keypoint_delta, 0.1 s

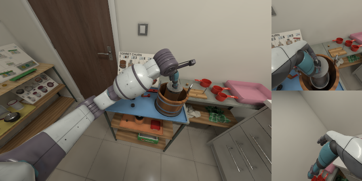R 670 117 125, -13 19 97, 94 -30 18, 119, tips 21 -14 152, 30 130 154, 6 130 155. L 252 365 454, 41 91 -7, -16 0 -99, 14, tips 22 -35 153, 23 -82 154, 9 -56 78. Base. Head 10 43. Camera 589, 0 68 73, 100 0 0

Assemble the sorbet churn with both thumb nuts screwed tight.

Rt500500500 L499505500503500513499500486t503475492i504524492m500500500 B500500500
